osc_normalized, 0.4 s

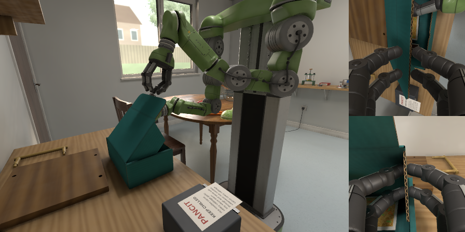R 602 -135 143, 100 4 -9, 4 -100 -1, 0, tips 18 -9 142, 18 6 141, -18 7 143, -18 -7 142. L 527 -27 275, 41 1 -91, -91 -3 -41, 12, tips 18 14 146, 18 -14 146, -18 -14 147, -18 14 146. Base. Camera 785 536 352, -50 -82 -28, -85 53 -4

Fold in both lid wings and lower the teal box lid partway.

[0.000, 0.000, 0.000, 0.000, 0.000, 0.000, 1.00, 0.000, 0.000, 0.000, 0.000, 0.000, 0.000, 0.000, 0.000, 0.000, 0.000, 0.000, 0.000, 0.000, -0.001, -0.010, 0.000, 0.000, 0.000, 0.81, 0.000, 0.000, 0.000, 0.000, 0.000, 0.000, 0.000, 0.000, 0.000, 0.000, 0.000, 0.000, 0.000, 0.000, 0.000]
